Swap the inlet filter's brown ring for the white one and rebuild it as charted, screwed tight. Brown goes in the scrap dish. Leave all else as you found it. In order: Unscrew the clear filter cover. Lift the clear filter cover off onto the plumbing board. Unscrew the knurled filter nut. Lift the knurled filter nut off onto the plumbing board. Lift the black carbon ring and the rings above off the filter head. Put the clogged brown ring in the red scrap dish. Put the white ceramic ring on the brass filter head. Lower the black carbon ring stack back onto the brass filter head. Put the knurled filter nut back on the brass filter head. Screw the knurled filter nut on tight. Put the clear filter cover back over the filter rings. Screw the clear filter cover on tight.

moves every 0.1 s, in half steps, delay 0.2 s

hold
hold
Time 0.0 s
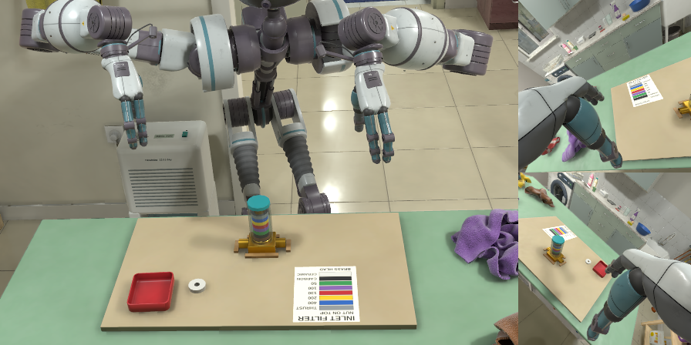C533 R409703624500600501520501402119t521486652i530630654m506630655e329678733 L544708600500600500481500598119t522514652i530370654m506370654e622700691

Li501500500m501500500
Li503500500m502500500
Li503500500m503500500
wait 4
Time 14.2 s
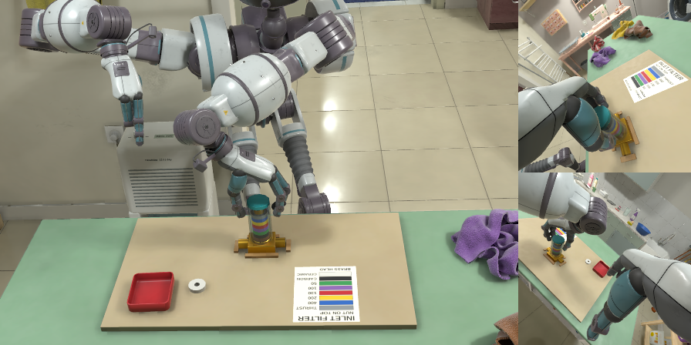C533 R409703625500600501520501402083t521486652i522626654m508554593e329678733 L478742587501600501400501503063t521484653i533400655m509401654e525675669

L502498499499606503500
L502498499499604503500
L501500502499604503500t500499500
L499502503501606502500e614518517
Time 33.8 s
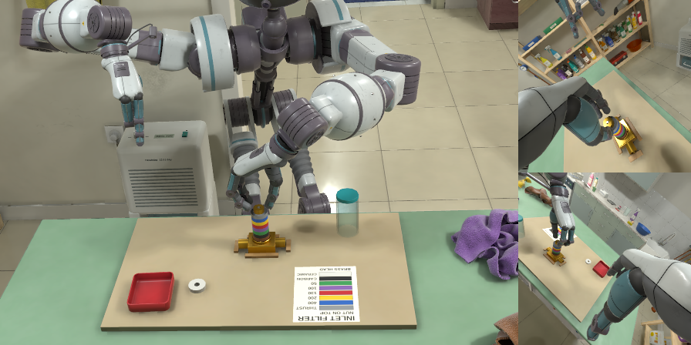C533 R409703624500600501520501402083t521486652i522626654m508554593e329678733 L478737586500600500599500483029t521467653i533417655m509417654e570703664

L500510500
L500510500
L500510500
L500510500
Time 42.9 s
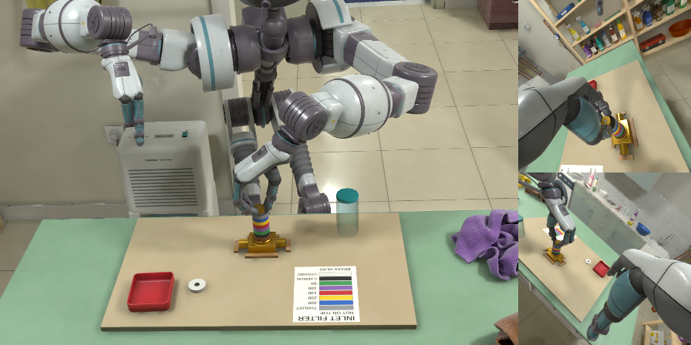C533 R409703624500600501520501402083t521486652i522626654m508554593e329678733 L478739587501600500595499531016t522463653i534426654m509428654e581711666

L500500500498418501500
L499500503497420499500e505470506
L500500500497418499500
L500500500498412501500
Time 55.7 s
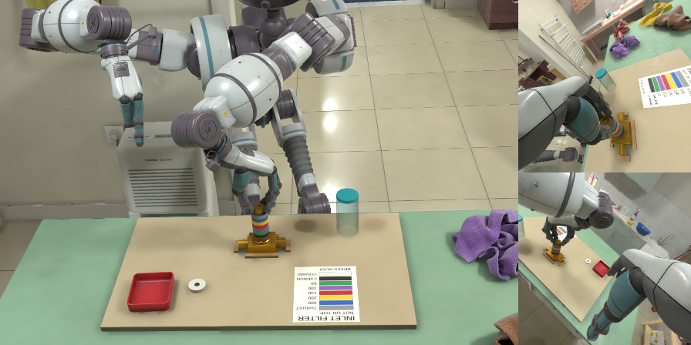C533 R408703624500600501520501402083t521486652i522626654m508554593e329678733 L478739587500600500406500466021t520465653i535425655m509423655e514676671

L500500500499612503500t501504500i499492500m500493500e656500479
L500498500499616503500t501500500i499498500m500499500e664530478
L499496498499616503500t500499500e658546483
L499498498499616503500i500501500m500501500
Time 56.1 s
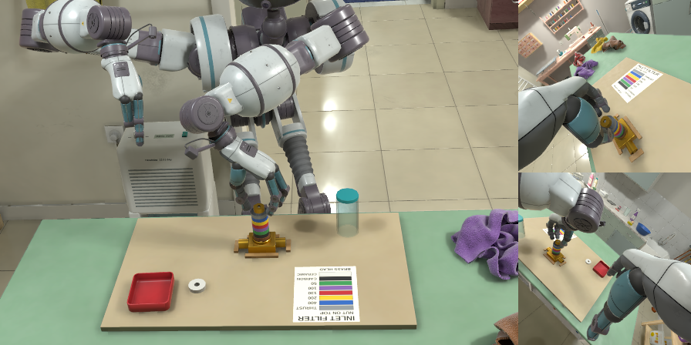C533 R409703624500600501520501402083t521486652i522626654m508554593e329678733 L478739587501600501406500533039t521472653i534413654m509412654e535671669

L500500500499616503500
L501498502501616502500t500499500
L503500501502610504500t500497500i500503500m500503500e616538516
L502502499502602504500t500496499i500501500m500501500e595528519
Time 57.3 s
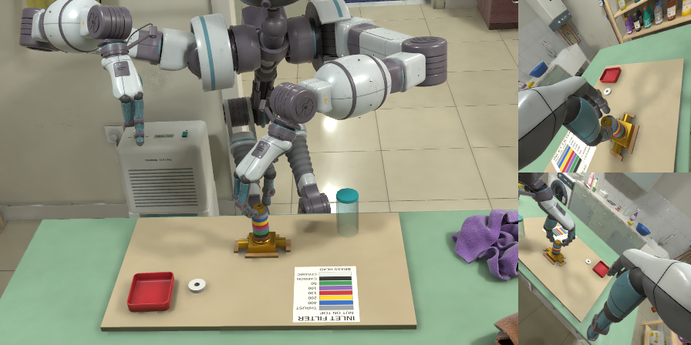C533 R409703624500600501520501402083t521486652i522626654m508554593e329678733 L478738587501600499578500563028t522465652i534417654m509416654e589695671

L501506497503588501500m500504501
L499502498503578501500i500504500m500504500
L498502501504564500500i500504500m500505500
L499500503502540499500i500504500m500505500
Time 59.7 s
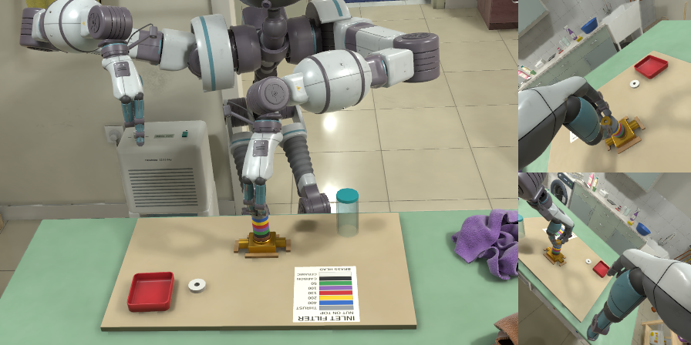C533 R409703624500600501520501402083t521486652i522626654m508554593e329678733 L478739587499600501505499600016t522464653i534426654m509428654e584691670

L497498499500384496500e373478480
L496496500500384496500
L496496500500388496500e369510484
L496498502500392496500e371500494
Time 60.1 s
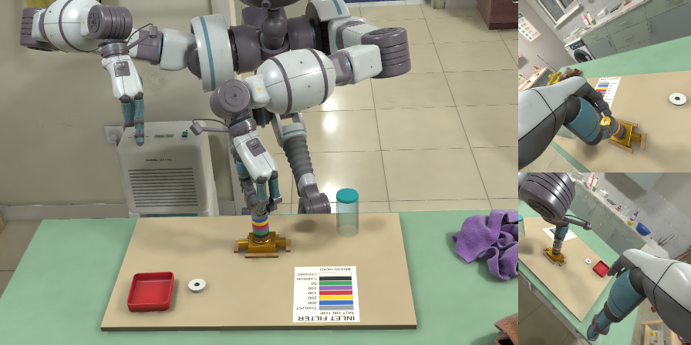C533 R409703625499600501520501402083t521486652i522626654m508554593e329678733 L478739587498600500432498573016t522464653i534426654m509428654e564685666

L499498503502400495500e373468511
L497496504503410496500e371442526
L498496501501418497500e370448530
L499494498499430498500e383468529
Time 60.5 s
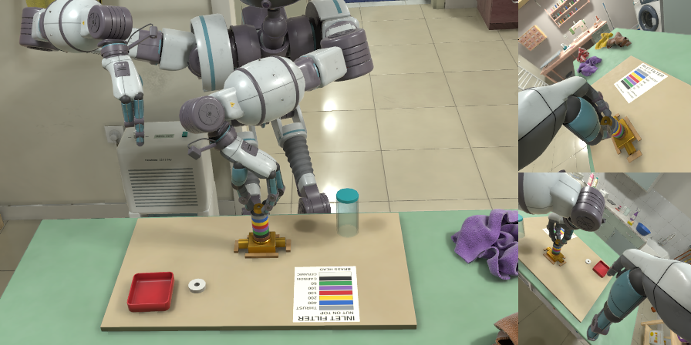C533 R409703624499600501520501402083t521486652i522626654m508554593e329677733 L478739587499600500400499508016t522464653i534426654m509428654e539684665

L499492498499442498500e396486527
L497492499500462500500e424494522
L497490499500482500500e460498514
hold
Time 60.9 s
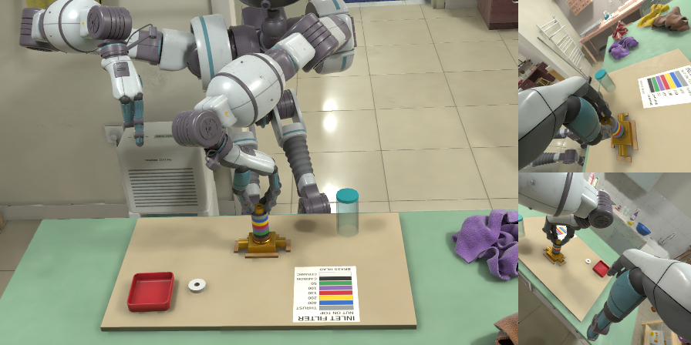C533 R409703624500600501520501402083t521486652i522626654m508554593e329678733 L478739587500600500407500462016t522464653i534426654m509428654e516676670

hold
Lt500489498m500504498
L498502501t500496499i500503499m500502499
L499508498t500505501i501497501m500499500
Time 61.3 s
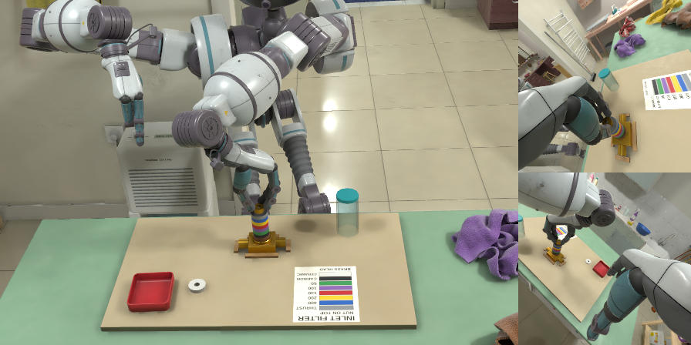C533 R409703624500600501520501402083t521486652i522626654m508554593e329678733 L478737587500600500409500458012t521461652i533428654m509429654e511676672

L499512498i501495501m500499500
L499512498500504500500t500507501i500495501m500498500
L499510498500522500500e527488496
L500508500500544500500t501503500i500498500m500498500e556478491
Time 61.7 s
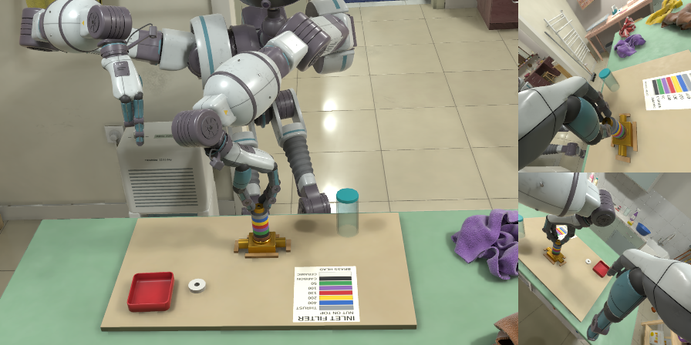C533 R409703625500600501520501402083t521486652i522626654m508554593e329678733 L478738587500600500409500459016t521463653i534426654m509427654e511676672

L502506499500570500500t501505500i500493500m500494500e592474488
L500502500501592502500t500508500i500490500m500486500e623484484
L500498500501602502500t500506500m500486500e645512478
L500498500499604503500t500502500m500493500e654546474
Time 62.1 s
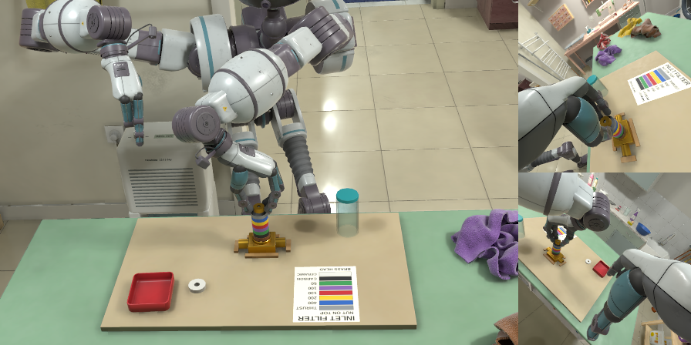C533 R409703624500600501520501402083t521486652i522626654m508554593e329678733 L478739587501600501400501495027t522468653i534420654m509422654e522672671

L500500500499604503500m500500501e646552482
L502502499499604503500t500498500m500502500
L500502500501604502500t500499501e624532506
L501500502501604502500
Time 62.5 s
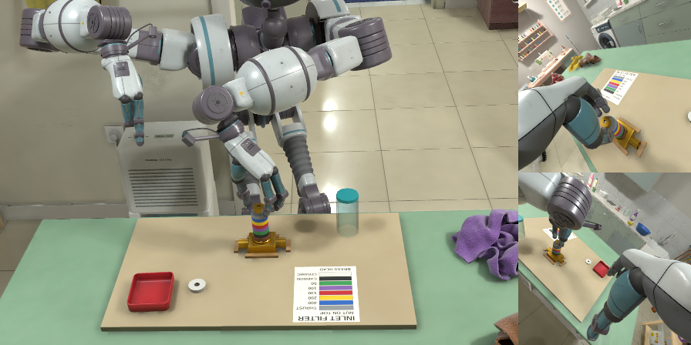C533 R409703624500600501520501402083t521486652i522626654m508554593e329678733 L478739587501600500423500564038t521472653i534414654m509412655e550678667

L503504501501604502500e613536515
L504504500502602504500t500498500i500501500m500501500
L502504499502598504500i500499500m500500501e582540514
L502506499502594504500t500494499i500501500m500502500e567532515
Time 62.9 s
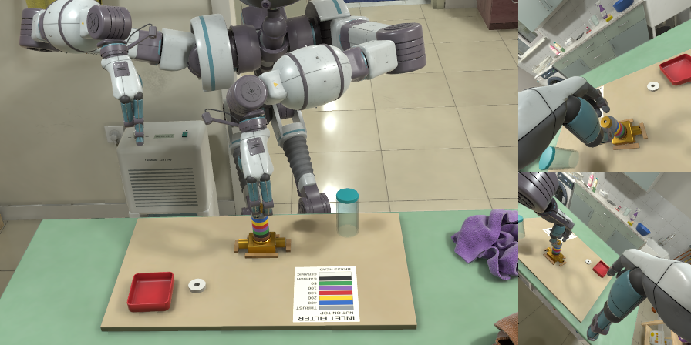C533 R409703624500600501520501402083t521486652i522626654m508554593e329678733 L478738587502600500487500599037t521471654i534414654m509413654e574684669

L500504500502588504500t500498500
L500502500502584504500t500498499i500501500
L502506499504582503500t500494499i500502500m500503499e514560493
L501506497504580503500t500501500m500501500
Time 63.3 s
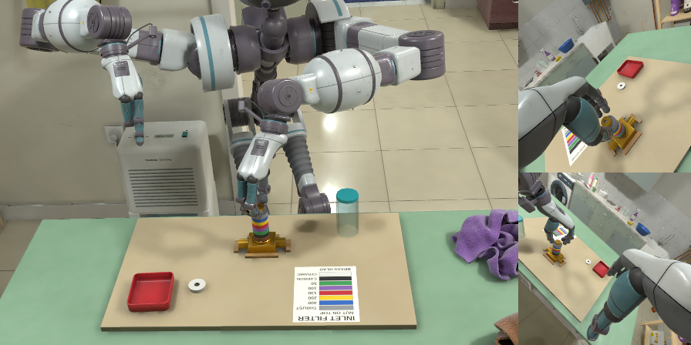C533 R409703624500600501520501402083t521486652i522626654m508554593e329678733 L478738587501600499550500586032t521467653i534415654m509415654e587691672

L499504498504580503500t500498500m500501500e475572479
L497504499503582501500t500501501i500501501m500502501e455582475
L499504498503584501500t500498500i500504500m500504500e433574470
L498506501504582500500t500497500i500505500m500505500
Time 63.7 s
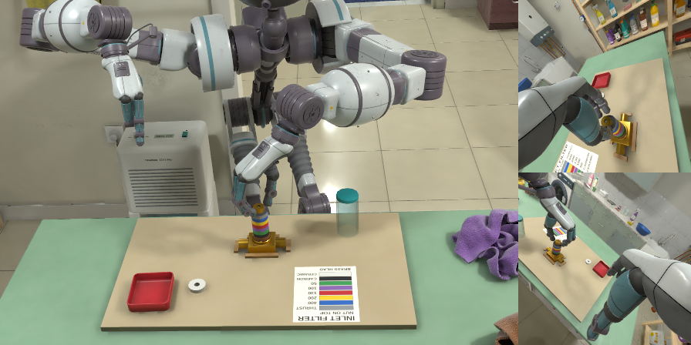C533 R409703624500600501520501402083t521486652i522626654m508554593e329678733 L478738587500600499589500545028t521465653i534416654m509417654e588704669

L498506501504572500500t500496500i500506500m500505500
L498502501502556499500i500505500m500505500
L498502501502532499500t500502500i500506500m500505500
Lt500499500i500502500m500501500
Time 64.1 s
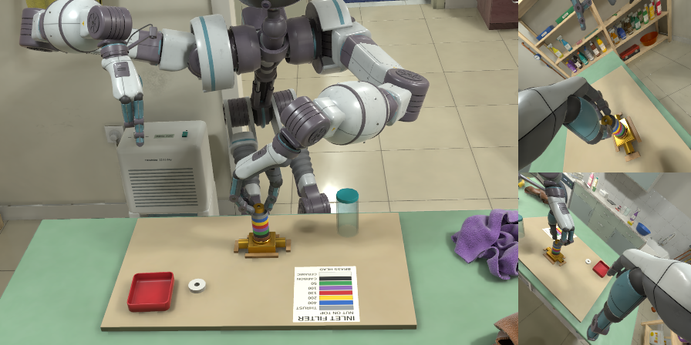C533 R409703624500600501520501402083t521486652i522626654m508554593e329678733 L478738586499600499600501493020t522463653i534422655m509423655e574714664

L499502503t500493499i499502499m500501499
L501502502502500499500t501487497i499504498m500503498
L500502500502496499500t501486496i499505498m500505498
L498502501502478499500i499506498
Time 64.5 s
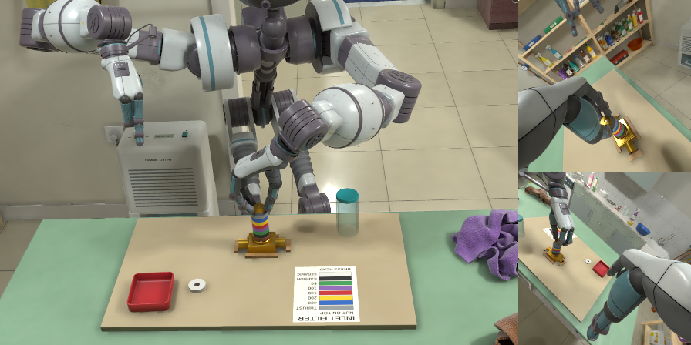C533 R409703624500600501520501402083t521486652i522626654m508554593e329678733 L478738587500600500599500484018t521462653i534424655m509424654e569714663

L498502501500454500500t502487496i499507498m500507497e552494511
L500502500500434500500m499506498e577478523
L501500502498420501500
L498500501498416501500
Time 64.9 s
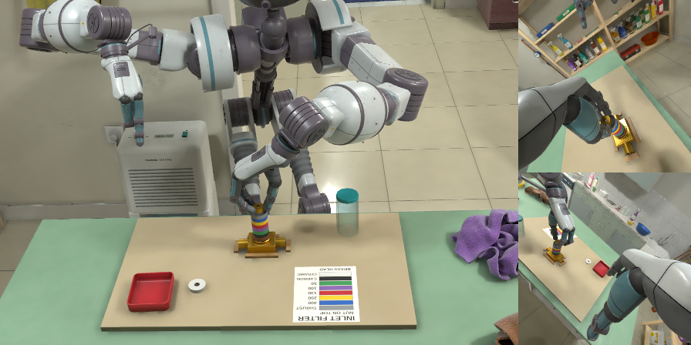C533 R409703624500600501520501402083t521486652i522626654m508554593e329678733 L478739587500600500600500506016t521461653i534425654m509425654e574714664

L498502501498418501500e553454524
L499500498498420501500
L500500500498420501500e517458512
L499500498498420501500e499482503
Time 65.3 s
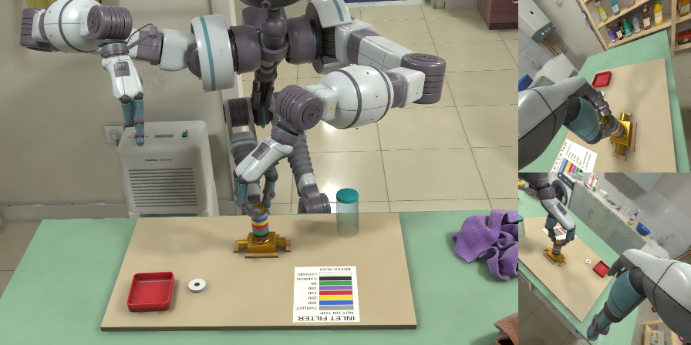C533 R409703624500600501520501402083t521486652i522626654m508554593e329678733 L478739587501600500580499560015t521461653i534425654m508426654e587706669

L499500498498416501500
L499500498500410500500
L497500499499406498500
Re500502500 L497500499499400498500e423456483
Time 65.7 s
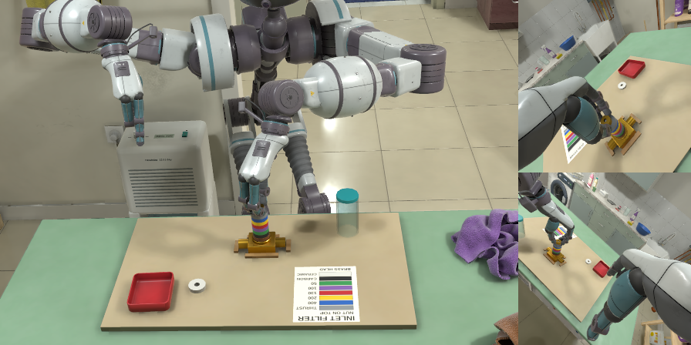C533 R409703624500600501520501402083t521486652i522626654m508554593e329678733 L478739587499600500534500594015t521461653i534425654m508426654e588700670

L499500498498396496500
L499500498500394496500e394468481
L499498498501396497500e382476480
L499498498501396497500e377456492
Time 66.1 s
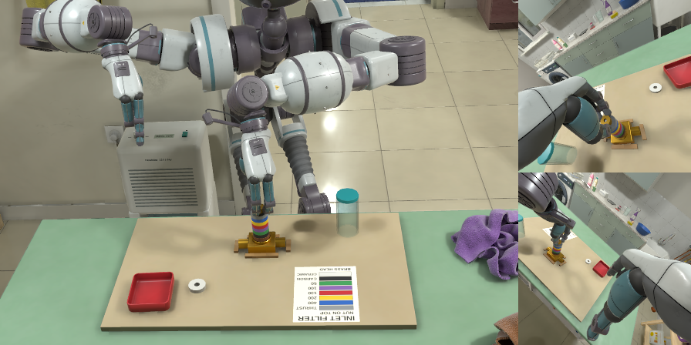C533 R409703625499600501520501402083t521486652i522626654m508554593e329678733 L478739587499600500464500593015t521461653i534425654m508426654e575692667

L500496500501394497500e372460496
L500496500500394496500e373484498
L498498501503398496500e370480506
L500502500503408496500e372458520
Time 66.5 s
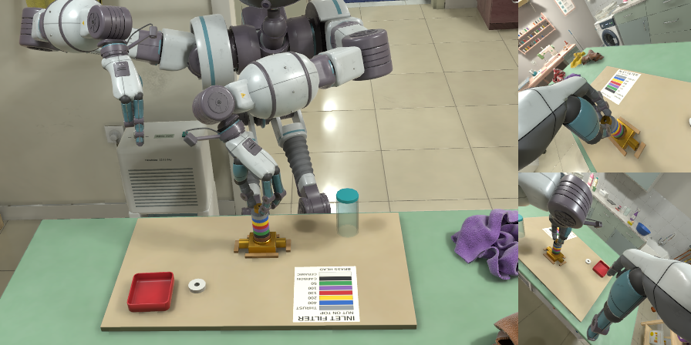C533 R409703625499600501520501402083t521486652i522626654m508554593e329678733 L478738587498600499410499544015t521461653i534425654m508426654e552685665

L500494500503416496500t504487497e369450531
L501494502502428499500e381466529
L501492502502440499500e395484530
L500492500500460500500e423494521
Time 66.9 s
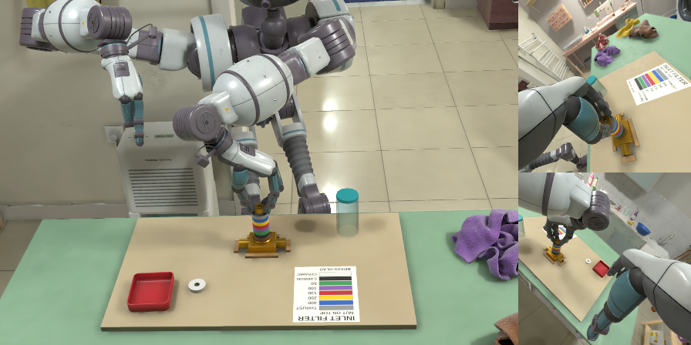C533 R409703624500600501520501402083t521486652i522626654m508554593e329677733 L478739587500600500402500481015t521461653i534425654m508426654e527678667

L497494499500482500500e458498513
hold
hold
hold
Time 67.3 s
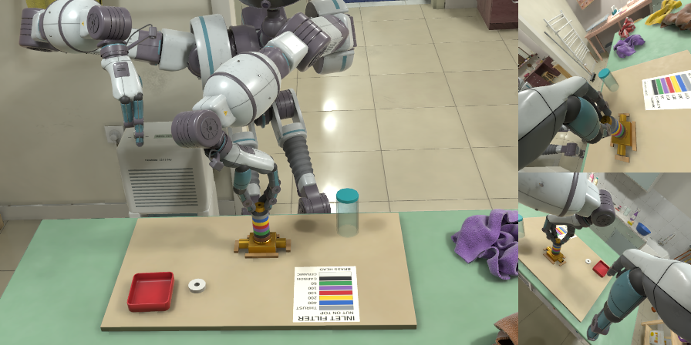C533 R409703624500600501520501402083t521486652i522626654m508554593e329678733 L478738587500600500409500459015t522461653i534424655m508426654e511676672

L498496501500514500500
L498490501500528500500e529474502
L499480503500536500500e542470500
L501476497500536500500e542476500
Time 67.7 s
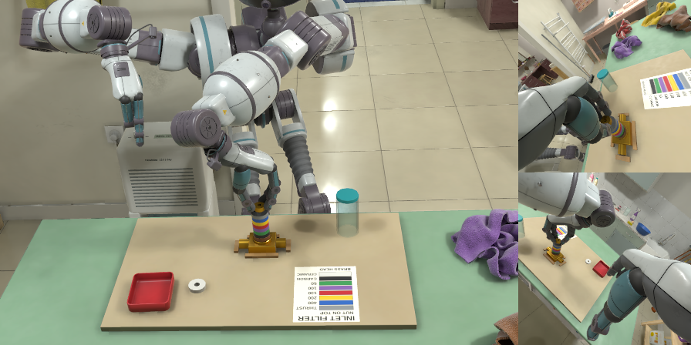C533 R409703624500600501520501402083t521486652i522626654m508554593e329678733 L478737587500600500406500465015t522461653i534424655m508426654e511675672

L503472483500536500500e530486497
L504474463501534502500e516506492
L507484430501534502500e497542484
L509496412500534500500e477568480
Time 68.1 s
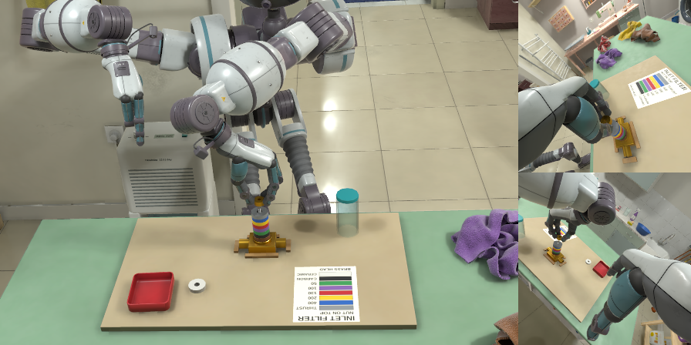C533 R409703625500600501520501402083t521486652i522626654m508554593e329678733 L478732585500600500401501490015t522460653i534424655m508426654e519670672

L509508421498528501500e476564482
L508512443497520499500e479550488
L506510455497514499500e474540497
Re500500500 L502508457496514502500e471546494
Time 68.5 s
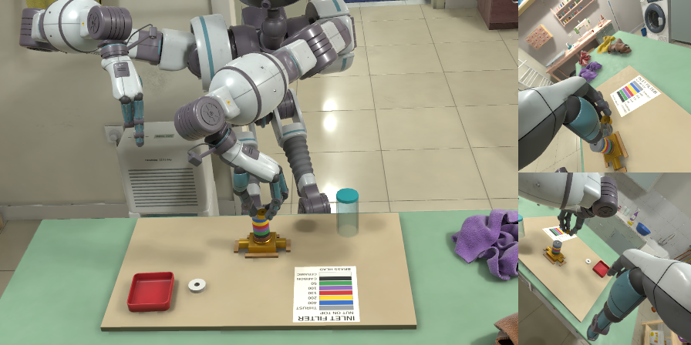C533 R409703624500600501520501402083t521486652i522626654m508554593e329678733 L480731569500600501401499511015t522460653i534424655m508426654e516681669

L504522461498516501500t501488497i498508498e489550494
L504566471499524498500e545546479
L503592479497532499500e592534470
L503608492498536501500e606544468
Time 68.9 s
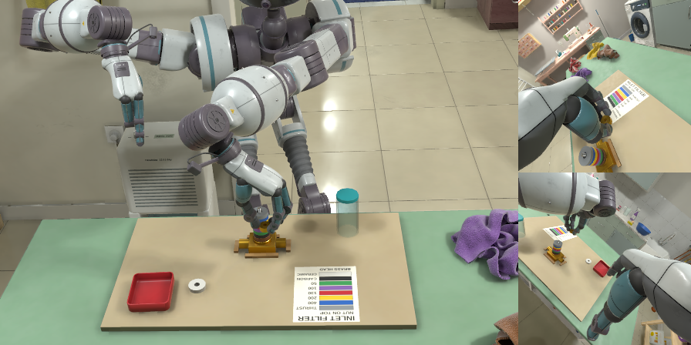C533 R409703625500600501520501402083t521486652i522626654m508554593e329678733 L481735561500600501403499523015t522460653i534424655m508426654e510691667

L502604499499536503500
L499592503501534502500
L499572503500534500500e572548488
L498548501498536501500
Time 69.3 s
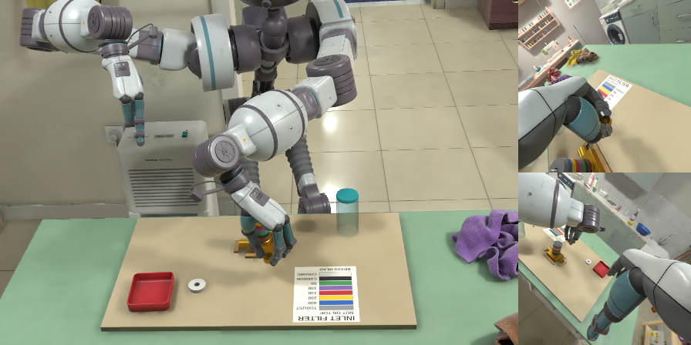C533 R409703624500600501520501402083t521486652i522626654m508554593e329678733 L482756559500600500411500546015t521461653i534424655m508426654e529700662

L500530500499536503500t501492498i499505498m500502499
L502516499501534502500t500498500i500501500m500501500
L501514502501530502500t500501500i500499500m500499500
L501508502501518502500e528512498
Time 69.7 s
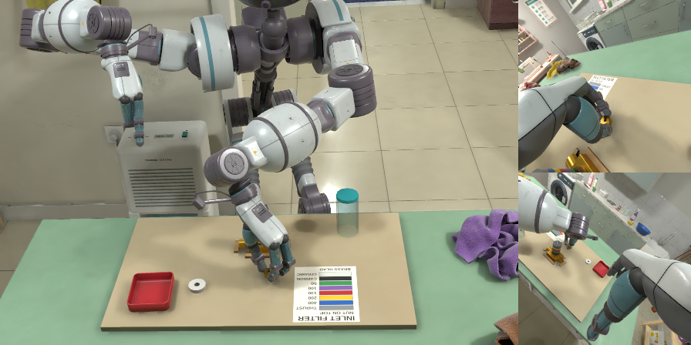C533 R409703624500600501520501402083t521486652i522626654m508554593e329678733 L482765559500600500426500567016t521461653i534424655m508425654e542707660

Lt500501500i500499500m500499500
Li500499500m500499500
L498502501500500500500t500504500i500496500m500496500
L498500501500502500500t500508500i499491500m500491500
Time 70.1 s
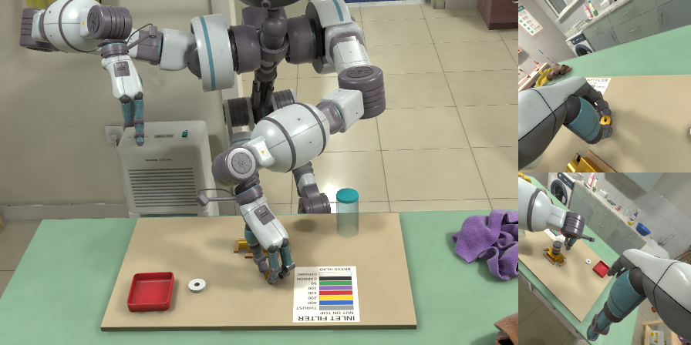C533 R409703624500600501520501402083t521486652i522626654m508554593e329678733 L482766560500600500434500575019t521463653i534422655m508424654e548708660

L500498500500508500500t501511500i499489500m501490500
L501492497500514500500t501503500i500496499m501499500
L501478497500518500500t500501500i500499500m501499500
L500462500500518500500t500502500i501498500m500497500
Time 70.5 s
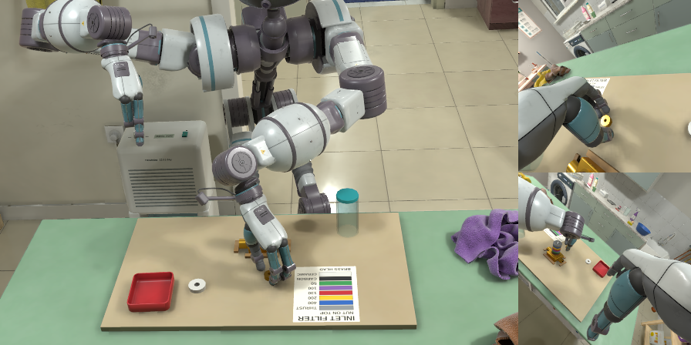C533 R409703624500600501520501402083t521486652i522626654m508554593e329678733 L482766560500600500437500577037t521471653i533413655m509415654e549708660

L501438502500518500500t500506500i500495500m500492500
L500420500501518502500t500509500i500492500m500490500e519456507
L500400500501518502500i500493500m500492500e515446508
L499390503500518500500m500495500e511444510
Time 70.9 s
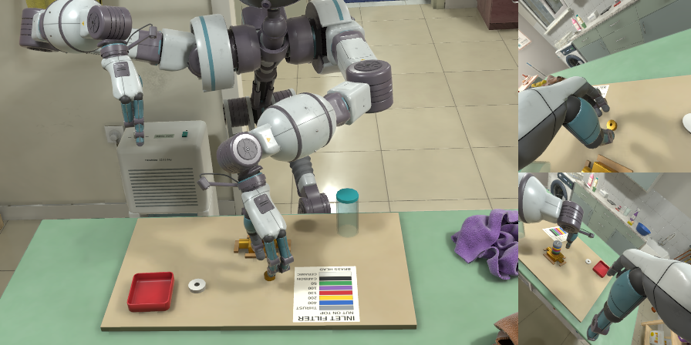C533 R409703624500600501520501402083t521486652i522626654m508554593e329678733 L482756560500600500447500585044t521474653i534410655m509410654e553705661

L499390512500518500500e516444510
L496400529500518500500
L494436562500518500500
L488472592500518500500
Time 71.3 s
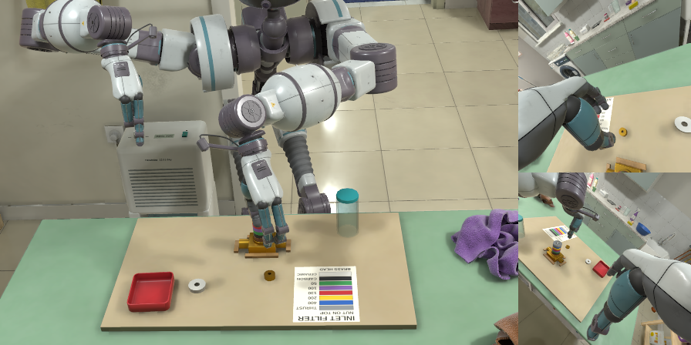C533 R409703624500600501520501402083t521486652i522626654m508554593e329678733 L481734561500600500459500591055t521480653i534404655m509404654e556693663

L490496600501518502500e571490515
L490500591503518501500
L492506568503518501500
L494512543503516501500
